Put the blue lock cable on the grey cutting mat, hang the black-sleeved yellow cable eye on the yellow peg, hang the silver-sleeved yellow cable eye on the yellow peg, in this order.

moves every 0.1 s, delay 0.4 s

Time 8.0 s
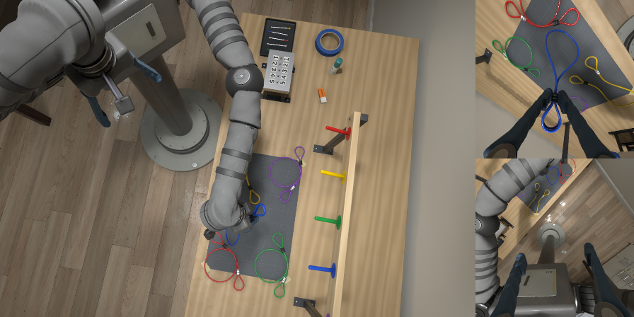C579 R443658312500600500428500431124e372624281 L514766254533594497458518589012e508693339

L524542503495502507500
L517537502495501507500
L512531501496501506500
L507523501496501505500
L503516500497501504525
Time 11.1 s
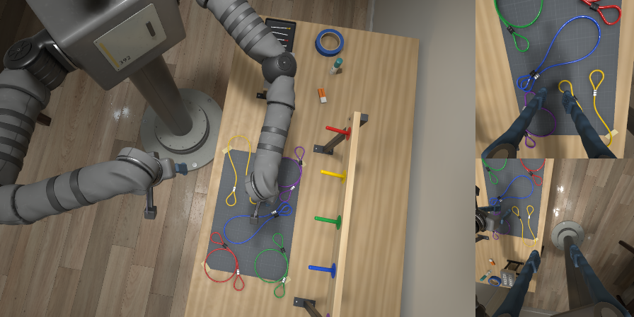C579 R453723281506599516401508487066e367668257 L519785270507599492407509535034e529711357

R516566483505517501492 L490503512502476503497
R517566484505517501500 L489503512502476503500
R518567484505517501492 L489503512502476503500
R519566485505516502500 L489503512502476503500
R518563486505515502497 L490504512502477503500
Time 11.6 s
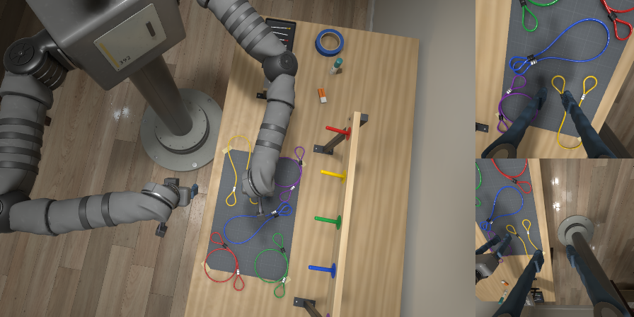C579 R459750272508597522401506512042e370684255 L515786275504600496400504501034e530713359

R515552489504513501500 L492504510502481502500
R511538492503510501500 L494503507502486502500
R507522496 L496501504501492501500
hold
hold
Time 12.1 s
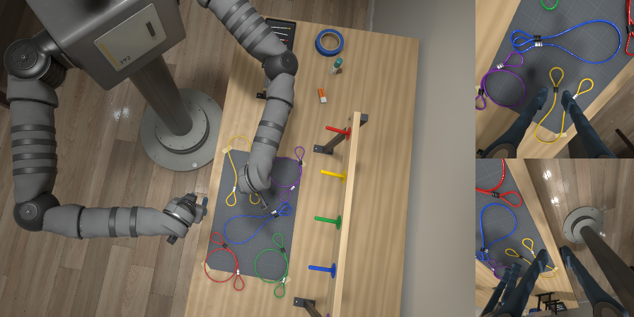C579 R466777266511595528406501534031e378700256 L511787280501600499405500469031e530716361

hold
hold
L500506501
L500514501500500500497
L499524501
L499530501
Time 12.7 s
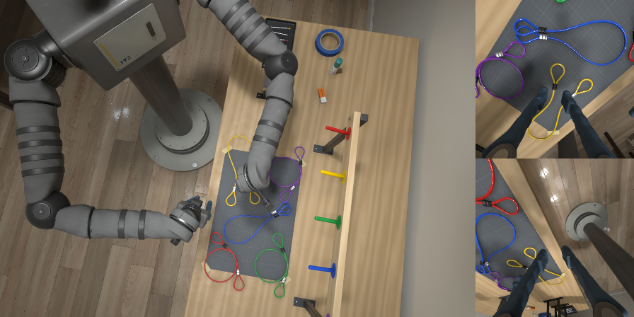C579 R468782265512595529408500538031e379703257 L510788280500600500407500462031e530717361

L500529500
L500526501
L501518500
L500513500
L500507500
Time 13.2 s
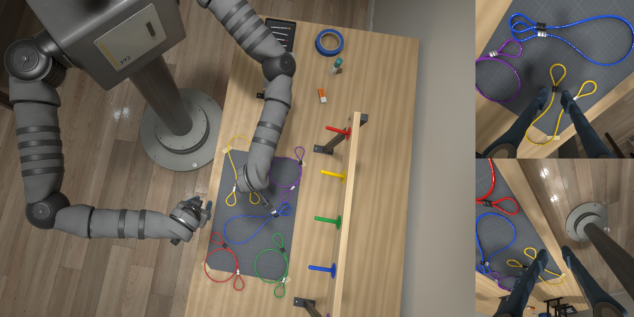C579 R468782265512595528408500538031e379703257 L510795281500600500407500462028e528721362

L500505500500500500472
hold
hold
hold
hold
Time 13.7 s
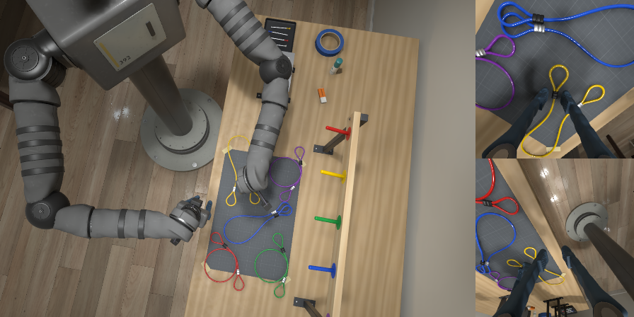C579 R468782265512595528408500538031e379703257 L510801281500600500408500462028e527723362

hold
L500502500
L501498501499499500500
L503491501499497499500
L509481503497494498500e514487508
L517471506496492497500e521481513
L529470511495490497500e528481522
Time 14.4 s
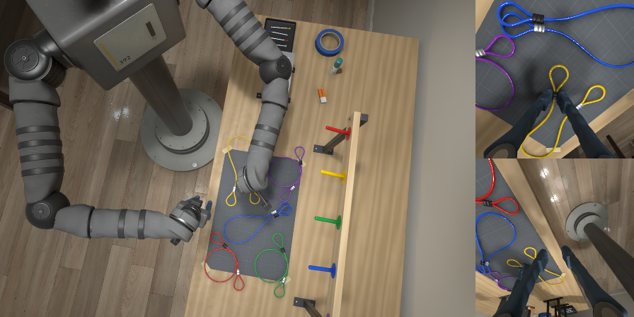C579 R468782265512595528408500538031e379703257 L510801281500600500408500462011e527724362

L540473517495490497500
L550479520495489498500
L553483521495490498500
L546488518496492498500
L534491514497494498500
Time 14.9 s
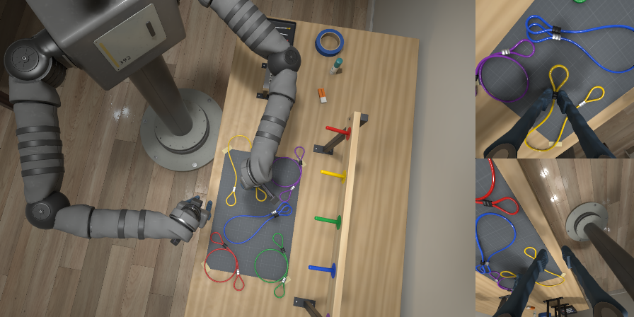C579 R468782265512595528408500538031e379703257 L518791284504600494412501452011e536718368

L520495508
L510498504499498499500
hold
hold
hold
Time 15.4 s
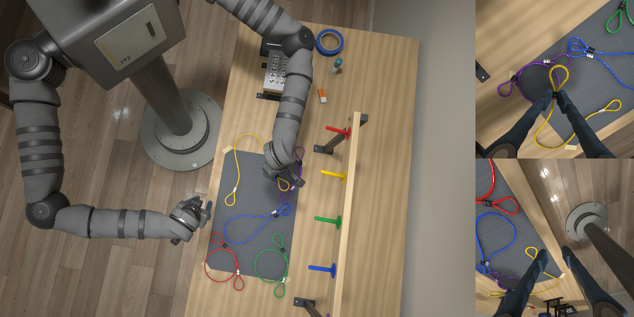C579 R468782265512595528408500538031e379703257 L535786291508599489418500443011e544715380

hold
R507501503500501500500
R516503508
R530506515500502500500
R542509521500503500497
R551511526500504500500
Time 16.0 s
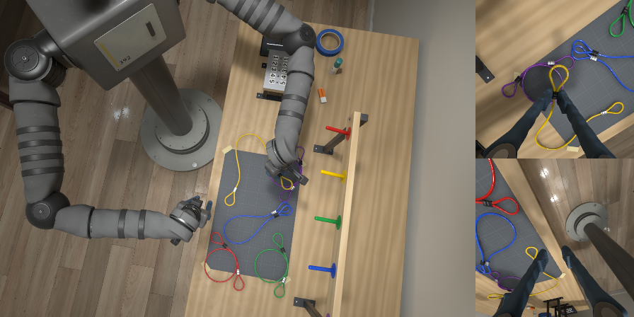C579 R469782265512595528408500538031e380703257 L536786291508599489419500442011e544715381

R554513528500504500496
R549516526500504499500
R542520521500503499500
R529525514
R518529508
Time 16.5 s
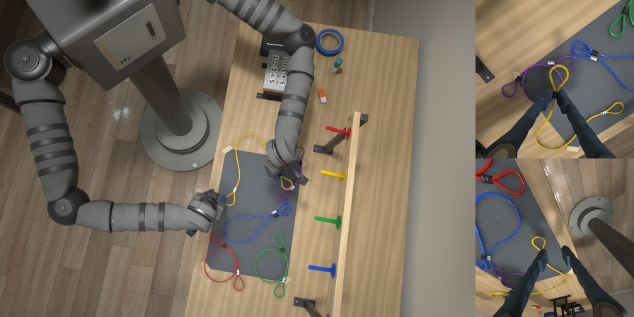C579 R485786274512595528409499542027e395707260 L536786291508599489419500442011e544715381

R508529504499501499500
R503525502
R500518500
R500512500
hold
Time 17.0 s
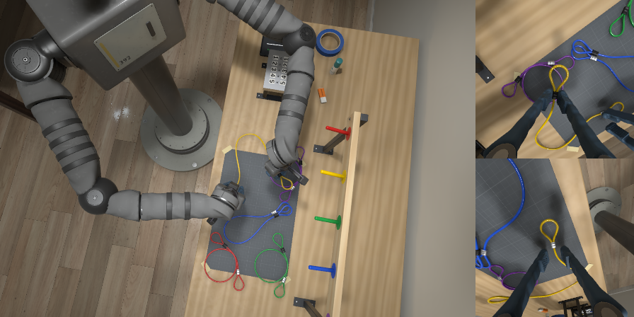C579 R497796280513595528410499544027e407713267 L536786291508599489419500442011e544715381

R500505500
R500505500500500500490
R500505500500500500490
R500505500500500500490
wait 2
R500505501500500500481
hold
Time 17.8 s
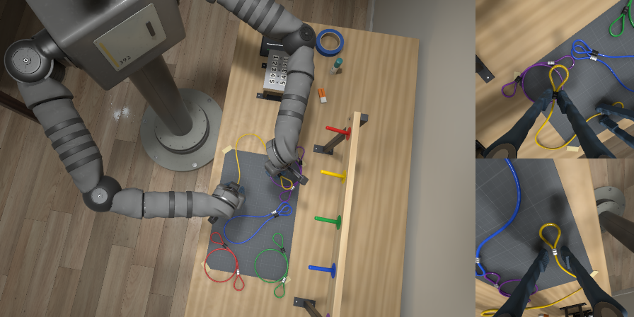C579 R497800280514595528411500545027e408715268 L536786291508599489419500442011e544715381

R500504501
R500503501
R500499501
R499494501
R499484501
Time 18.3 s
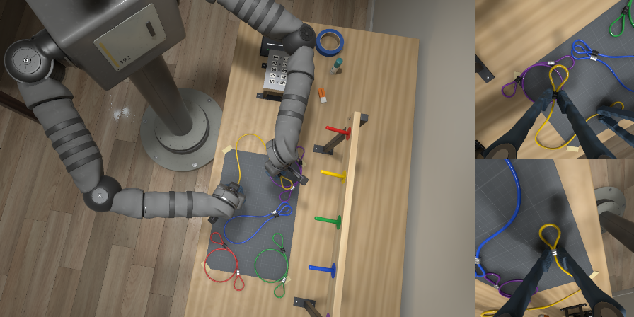C579 R497800280514595527411500545011e408716268 L536786291508599489419500442011e544715381

R500475500
R500474499
R500480500
R500488500
hold
hold
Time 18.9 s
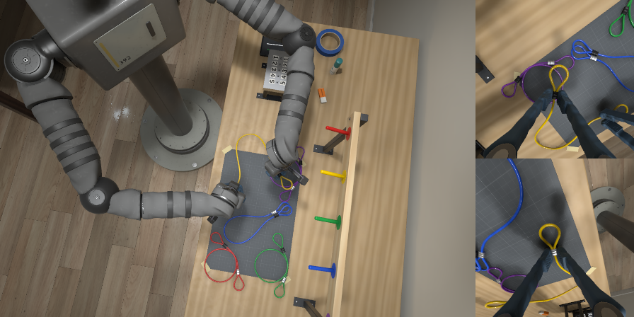C579 R497794280514595527411501545011e406712266 L536786291508599489419500442011e544715381

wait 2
R501497499500498498500 L500495500499499499500
R502492497498495496500 L501489499498498497500
R503484494496491493500 L501478499496496495500
R505477492495488490500 L502469499494494492500
R506473490493486487500 L502461498493492490500e509474504
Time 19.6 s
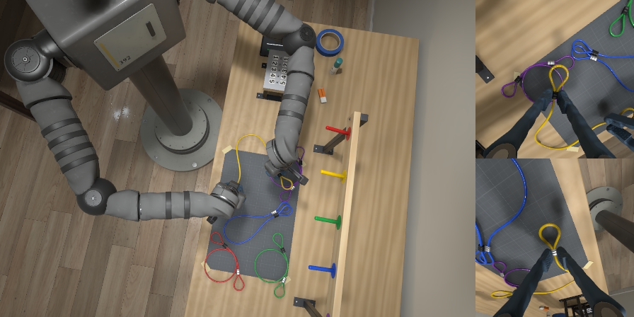C579 R497791280514595527411500545011e406710265 L536786291508599489419500442011e544715381

R508471490493484486500 L502455497492491489500e510465502
R508471489491483486500 L502453498491490489500e509457500
R509472489491483486500 L503453498490490489500e508454500
R510472488490483486500 L502454498490490489500e506452499
R511473488490484487500 L502455497489490489500e503451497
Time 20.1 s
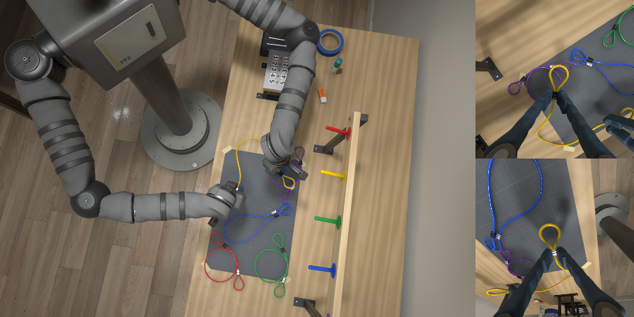C579 R499783277522595524406514531011e401707262 L536775291519597482423503436011e547708382

R512473488489484487500 L502457497489491489500e500451496
R513474488488484487500 L502458498489491489500e497451496
R514475488488484487500 L501457497489491489500e494450495
R514476487487484488500 L501456497488491490500e491448494
R515477488487485488500 L500452496488492490500e487445493
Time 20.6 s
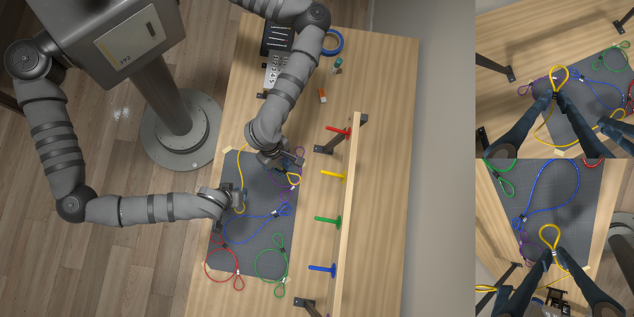C579 R503772272535592518406535505011e396702260 L537756290537589472434504425011e550688382

R516477488486485488500 L499449495488492490500e484445494
R517478488485485488500 L498446494488492490500e482448493
R518478487485485488500 L498446493488493491500e479450493
R519479487485485489500 L499449492488493491500e480458494
R519480486484486489500 L501455491487493491500e480462494
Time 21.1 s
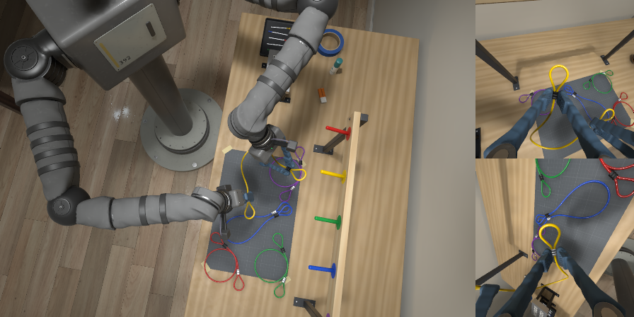C579 R509762268548587512416549477011e394699259 L538738288553576463444500417011e546667380

R520481486483487490500 L507466491487493491500e482471494
R521482486483487490500 L515477491488494491500e488481496
R522482487483487490500 L523489492490496493500e496494499
R524483487482487490500 L528499493493497495500e504505502
R524484486482488491500 L530505494
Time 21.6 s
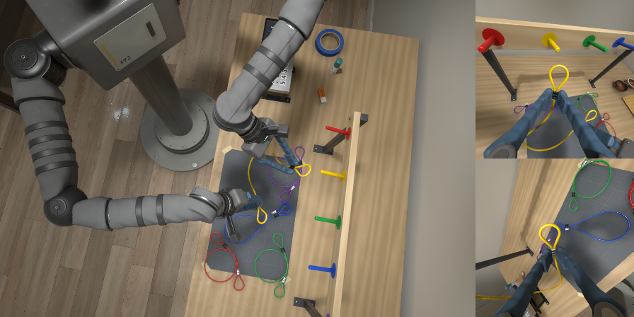C579 R516753262560580505432553449011e394697258 L537717285567561457452491413011e538650378

R525485485481488491500 L530508495
R525486485481489491500 L529510496
R526486486481489491500 L527510496
R526487487481490492500 L522511496
R525488486481491493500 L518510497
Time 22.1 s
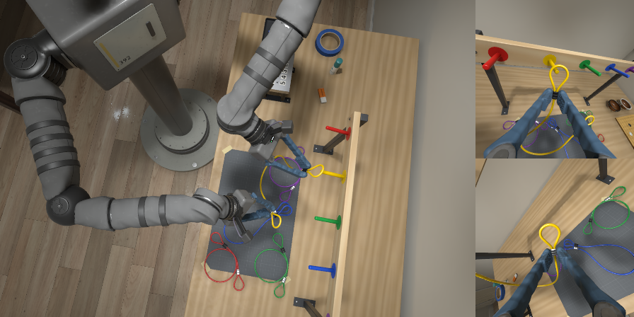C579 R525746257570572498451545426011e397696259 L547714282574551455456485411011e539651378

R521491489484492494500 L511508498
R515493491488495496500 L506506499500500500533
R509496495493497497500
hold
L500500500
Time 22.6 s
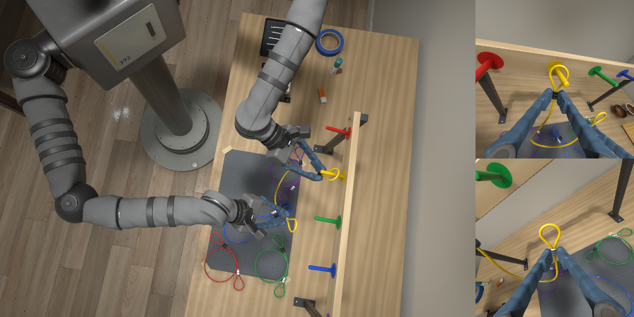C579 R536740251578562491468528410011e402696261 L557718280574550455456485411011e542656380

hold
hold
hold
hold
hold
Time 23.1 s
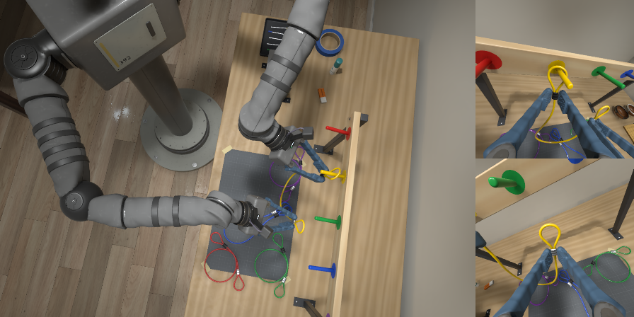C579 R539739249580559489472521406011e403697262 L558720280574550455456485411035e542656380

hold
hold
hold
hold
hold
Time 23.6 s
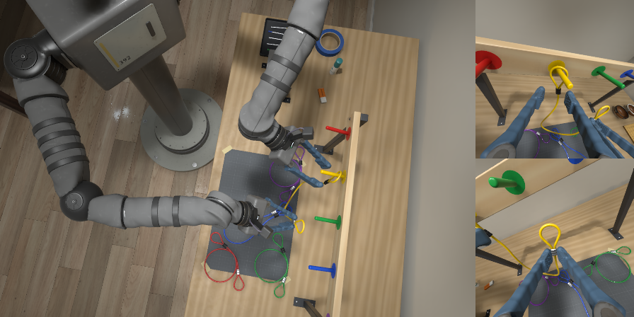C579 R539739249580559489472521406011e403697262 L558720280574550455456485411044e542656380

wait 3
L494500502
L487499505
L474498510500500501500
L464496514
L458495519501500502500
R500500501 L459493525e490479500
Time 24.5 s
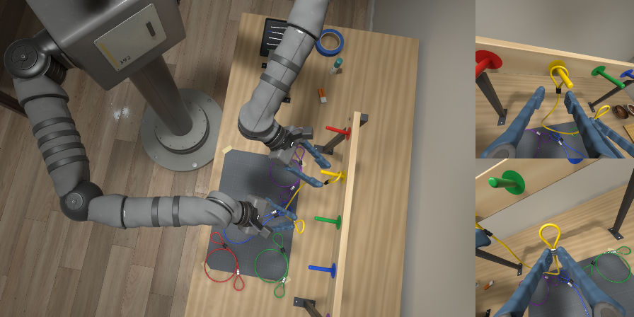C579 R539739249580559489472521406011e403697262 L556720281574550455456485412044e542656380

R500496507499500499500 L470490535502500502500e495478512
R501490516498500498500 L481488545
R503479531497501496500e498498499 L493485554502500502500
R505471544496501495500 L501483560502499502500
R509465553496502493500 L506482563502499503500
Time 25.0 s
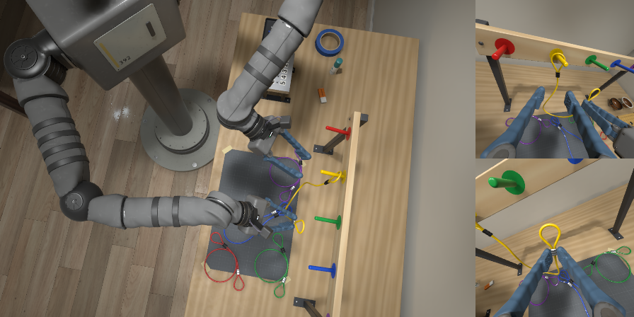C579 R539739250581558489472521406011e403697262 L541717289572552455456485412044e539649380

R512462557495502492500 L509483564503499504500
R516461557495502492500 L511485564504499506500
R517463553495502492500 L514488565506499509500
R516469544496502493500 L517491565508499512500
R513477532497501495500 L519494565510500515500e507524588
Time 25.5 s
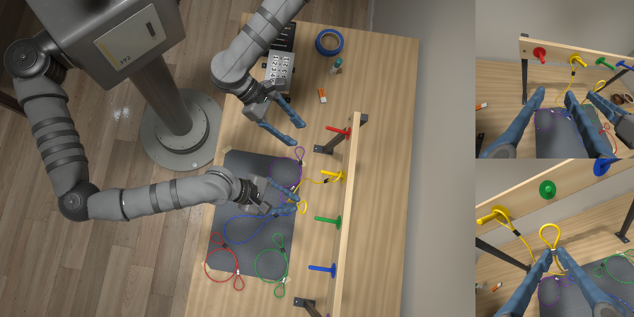C579 R542728267584551485472518406011e404695262 L540710313571555456456485411044e544643401

R508487519 L519496563510500516500
L518497559510500516500
R501498502500500499500 L514498548508500514500
R500500500 L511499535506500510500
L506500520504500506500
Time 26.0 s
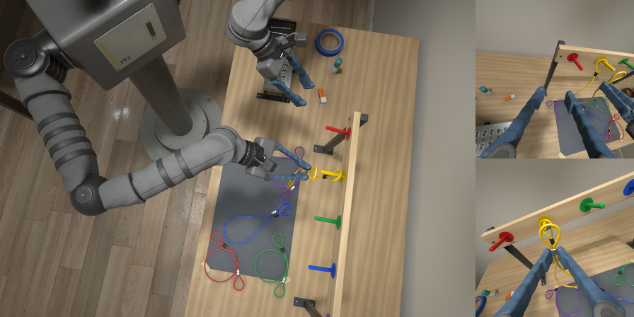C579 R547716284588543480471516406011e412692265 L547706339560570463458488410044e548650436

hold
R500500500
hold
hold
R503500499
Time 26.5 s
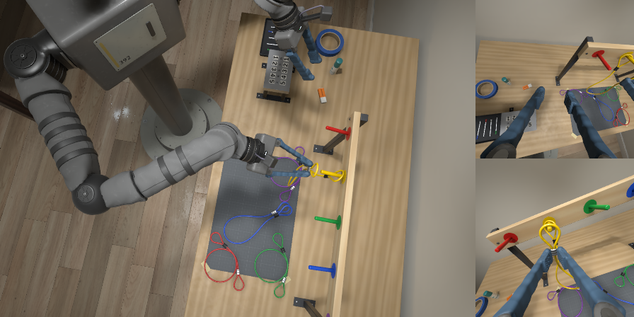C579 R548716284589542480471516406011e412693265 L551706353550581468460489409044e547660452

R507501499
R514504497
R521506496
R526509495
R528510495
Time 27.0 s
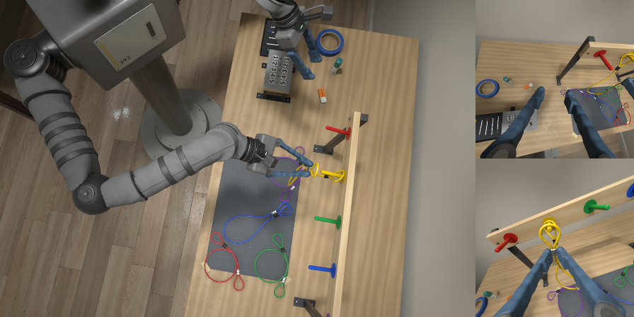C579 R548716284588542480471516406011e413693266 L551706353550581469460490409044e547660452

R526510496
R522510497
R515509498
R509508498500500500540
R504505499500500500540
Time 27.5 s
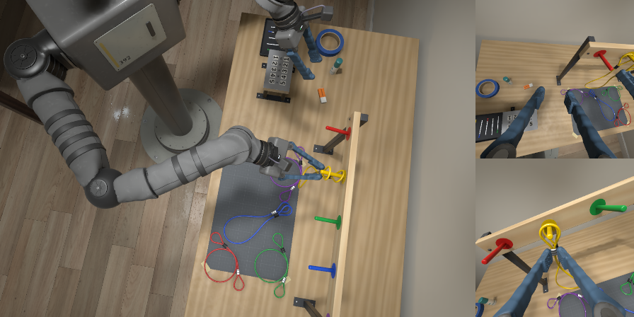C579 R558719282588543480471516406011e421694270 L551706353550581469460490409044e547659452

R501502499500500500540
R500500500500500500540
R500500500500500500536
R500500500
hold
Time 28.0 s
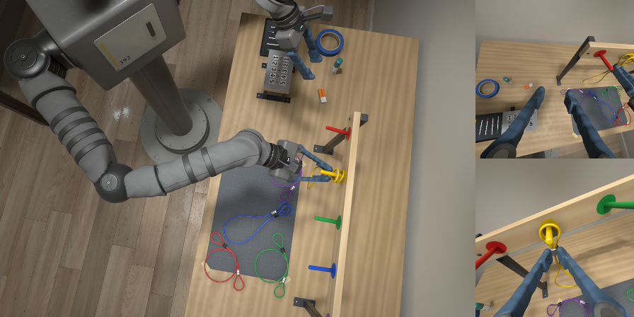C579 R562722282588542481471516406016e424696273 L551706353550581469460490409044e547659452

hold
hold
hold
hold
R495500501
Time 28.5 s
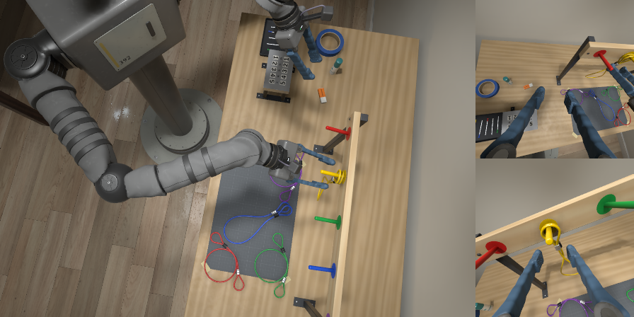C579 R562722282588542481471516406052e424696273 L551706353550581469460490409044e547660452

R489499502e491504494
R477498504
R467498507
R457497509
R450497511500500501500
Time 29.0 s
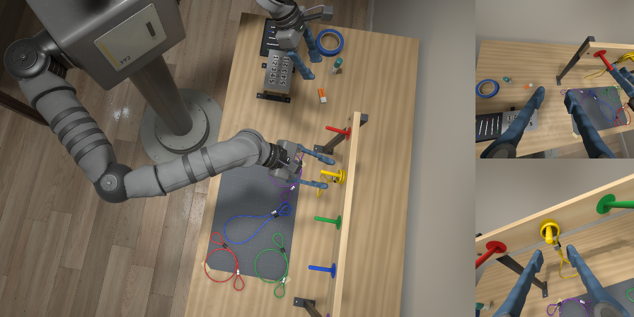C579 R561722282588542480471516406052e423696272 L551706353550581469460490409044e547660452

R445496511
R445496511e460474480
R454497509500500502500e467461485
R466499507e477450491
R481500503e488461496
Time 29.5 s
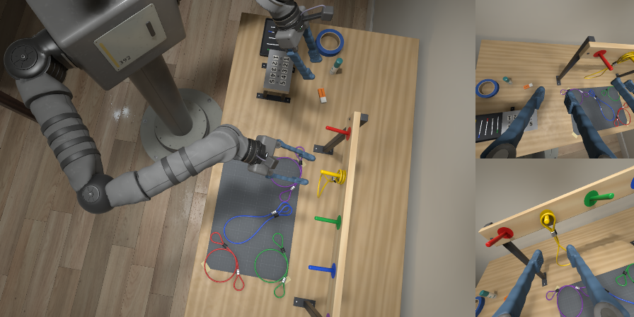C579 R544720285588543480471516406052e410696264 L551706353550581469460489409044e547660452

R491500501e494476499
Re498490500
hold
hold
hold
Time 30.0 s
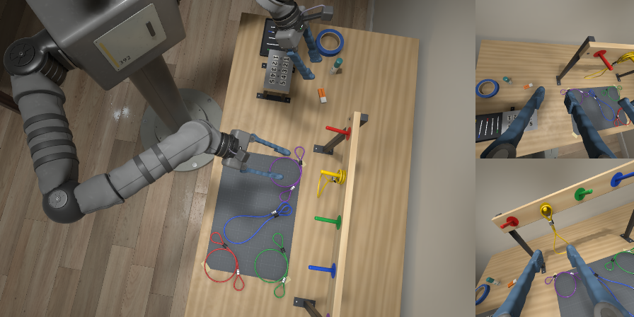C579 R531720288588543480471515406052e401682260 L551706353550581469460490409044e547660452

hold
hold
hold
hold
hold
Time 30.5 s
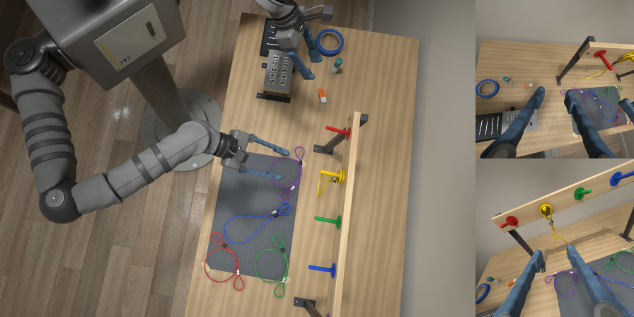C579 R530720288588544480471515406052e401681260 L551706353550581469460490409044e547660452

hold
hold
hold
hold
hold
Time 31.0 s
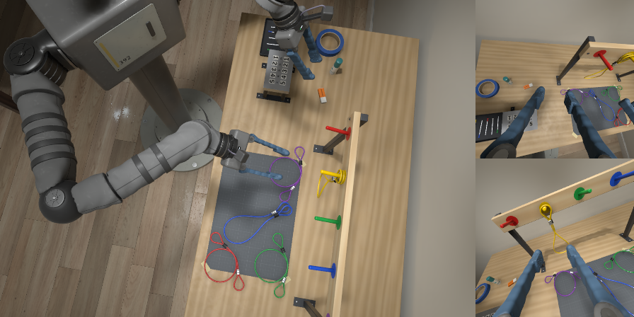C579 R530720288588544480471515406052e401681260 L551706353550581469460490409044e547660452

done
